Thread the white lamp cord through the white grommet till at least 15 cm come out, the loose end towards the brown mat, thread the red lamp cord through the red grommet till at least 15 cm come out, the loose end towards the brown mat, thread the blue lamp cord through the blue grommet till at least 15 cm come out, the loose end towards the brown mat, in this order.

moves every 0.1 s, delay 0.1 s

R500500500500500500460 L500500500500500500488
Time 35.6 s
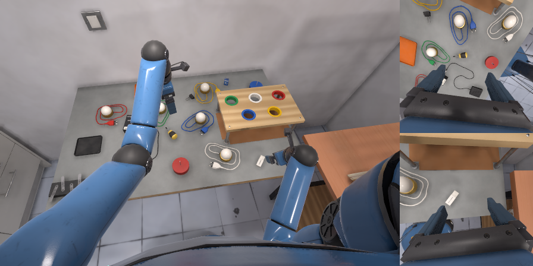C557 R585690347507588547595480524094e547654248 L469648384504600509534507406094e455620305 E489556

R499499500500497499460 L501500499501500500500
R497499500500493497460 L503500499502500499500
R495498500499486494500 L505502498504500498500
R492497501498478492460 L507504497505500497500
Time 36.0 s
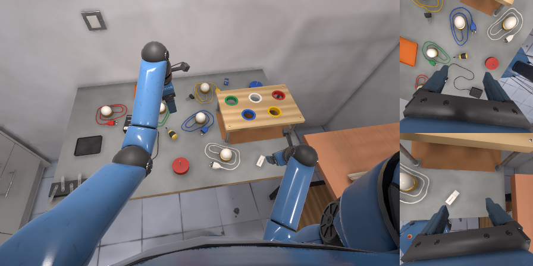C557 R583690347506588547590475535073e547654248 L470649383506599512534509406082e456622303 E489556

R490495502499472490460 L510505495507501496500
R489495502499469489472 L513506494509501496500
R489496501499468488500 L517508493510500495500
R488495501500468488500 L520510492511501493500
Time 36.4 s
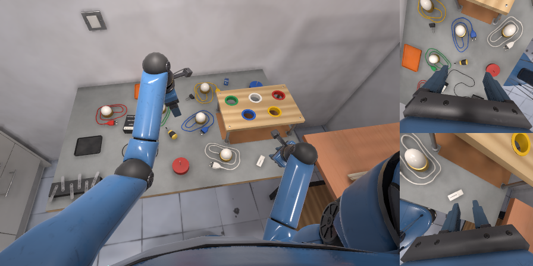C557 R579688348499589546560464571030e548654249 L476652381512596524534519408082e456630296 E489556

R488495501500468489500 L522511490511501492500
R489495502501468489500 L523511488510501491500
R489496502501468488500 L524511488509501491500
R489496501502468488500 L524511488508500491500
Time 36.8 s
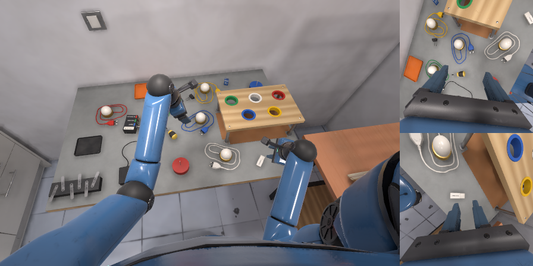C557 R574687349493589546519456588030e549654250 L485656377523590537535528411082e456637287 E489556

R489496501502468489500 L523511489507500491500
R488496501503468489500 L524511488506501491500
R488496502503468489500 L524511488505501491500
R489495502503468489500 L523511487504500491500
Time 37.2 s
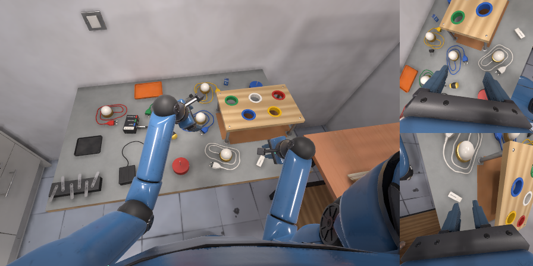C557 R569685349486589544463455581030e549654252 L497662371536581546540532414082e456645273 E489557

R489495502504468490500 L523511487504500490500
R489496501505468490500 L523512487503500490500
R489496501505468490500 L524512487502500490500
R489495501505468490500 L523512487502500491500
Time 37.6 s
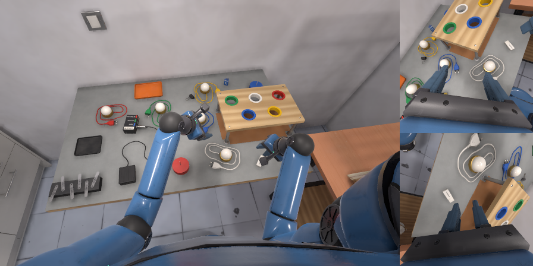C557 R564683350479589541423459549030e550654254 L507667366547573550544530415082e455649264 E489556

R489495501506468490500 L521514488501499491500
R489496501506468490500 L520515488500499490500
R489497501507468490500 L518518489499498490500
R489498501507468491500 L516521491498497491500
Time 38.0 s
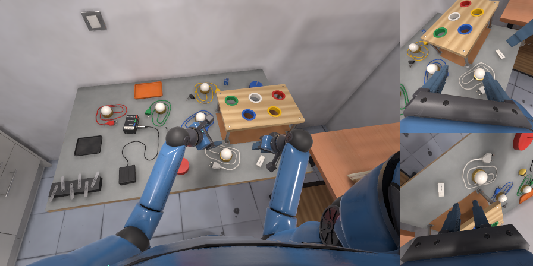C557 R559681351474589539405469509030e551654256 L515672361555566551549524416082e454651259 E489556

R491501500506468492500 L513523493497496492500
R493504500505467493500 L511524493497496492500
R493507500505467493500 L510525494497496492500
R494510499506467494500 L508525495496495493500
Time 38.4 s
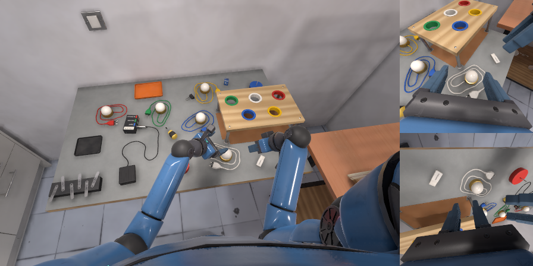C557 R555683351466589531413483454030e552654260 L521684358560560552557513419082e453652254 E489556

R494511499506467495500 L507523496496495494500
R494510499506467496500 L506520496497496495500
R494510498506468497500 L505517496497497496500
R495509499506470498500 L504514497498497496500
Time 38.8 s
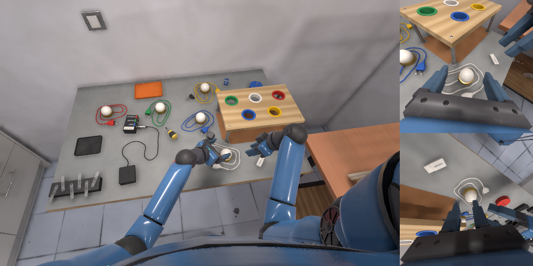C557 R553688350459589520445494416030e553654264 L524694356562559553563504422082e454652253 E489556

R496507499505475499500 L503510498499498497500
R497504499504483500500 L502507498499499498500
R498503499502491500500 L502504499499499499500
hold
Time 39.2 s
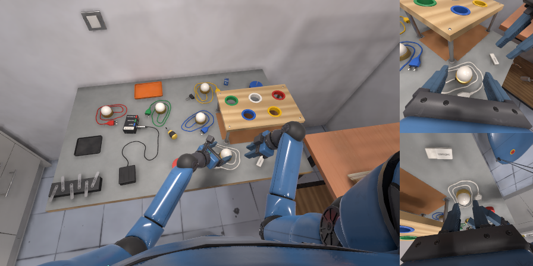C557 R551690350455588513470500404030e554654267 L525697355562557553565500424082e454652253 E489557

R500500500500499500500 L500499500
hold
L500499500500500500497
L502504502500500500497
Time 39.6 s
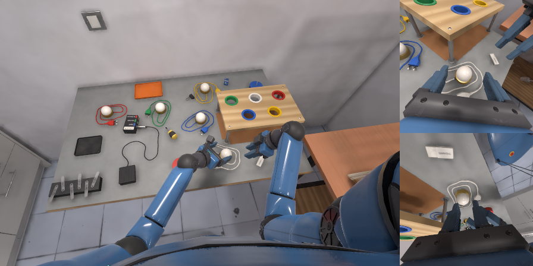C557 R551690350455588513471499404030e554654267 L525697356562557553565500424082e454652253 E489556

L506511505
L511521509
L516531514500501500500
L515533513
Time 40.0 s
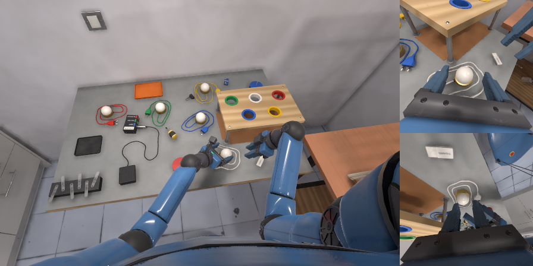C557 R551690350455588513471500404030e554654268 L530706360563557553565500424079e458650260 E489556

R500500500 L510528509
L506522504
L503515502500500500460
L501509501500500500460
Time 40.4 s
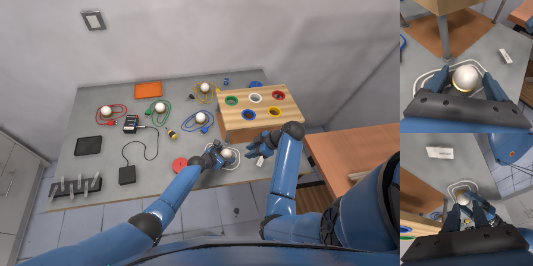C557 R551690350455588513471499404030e554654267 L533716362563557553564500424079e462647267 E489557

L500504500500500501460
hold
L500500500500500500460
L500500500500500500460
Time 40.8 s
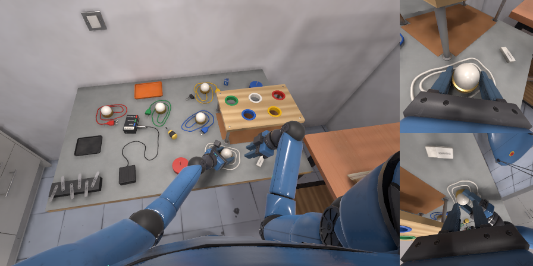C557 R551690350455588513471500404030e554654267 L533717362562558553564500424061e463646269 E489556

L500500500500500500490
L500500500500500500490
L500500500500500500490
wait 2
L500495500
L500487500
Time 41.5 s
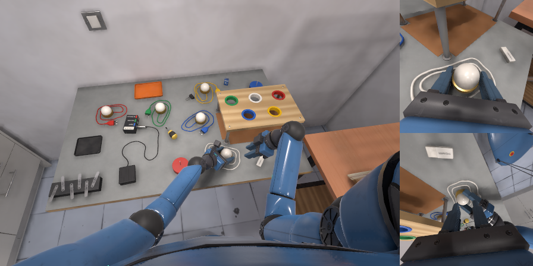C557 R551690350455588513471500404030e554654267 L533717362562558553564500423061e463646269 E489556

L500472502
L500459501
L499448500
L499442500
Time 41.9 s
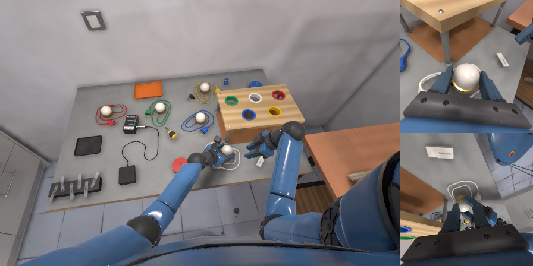C557 R551690350455588513471499404030e554654267 L533707362562558553564500423061e461648264 E489557

R495501498 L499440502
R487503497 L498441505500500499500
R473508494 L493445510
R459512492501501499500 L488452515
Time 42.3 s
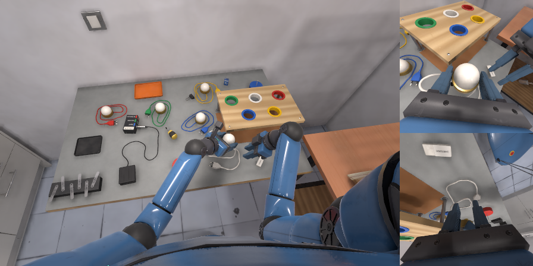C557 R547691349455588513471499404030e553654264 L532679364562558553565500424061e459649262 E489556

R456520491 L487463515
R461531492 L490474512
R473533493 L494485507
R485526496
